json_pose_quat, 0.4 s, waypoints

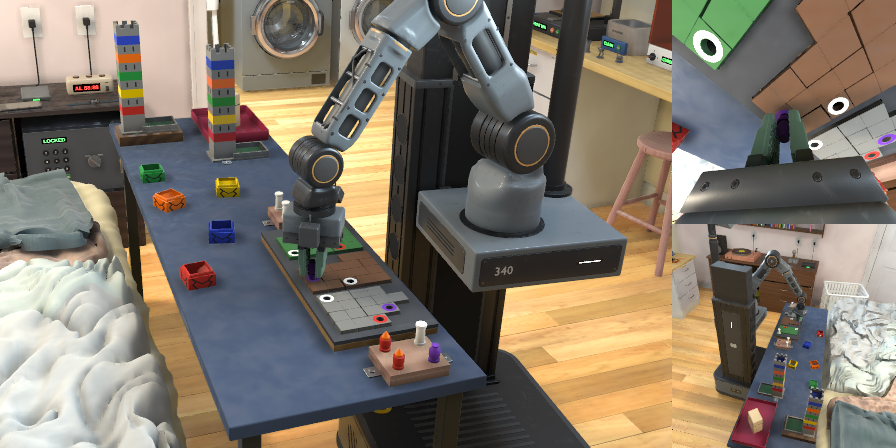R 136 -385 49, 0 -1 -100, 42 91 -1, 15. Base. Camera 1347 -699 707, -87 25 -42, 27 96 3
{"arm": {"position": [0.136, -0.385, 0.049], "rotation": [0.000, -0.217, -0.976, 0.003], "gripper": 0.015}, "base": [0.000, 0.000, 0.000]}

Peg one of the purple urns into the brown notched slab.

{"arm": {"position": [0.136, -0.385, 0.032], "rotation": [0.000, -0.218, -0.976, 0.000], "gripper": 0.000}}
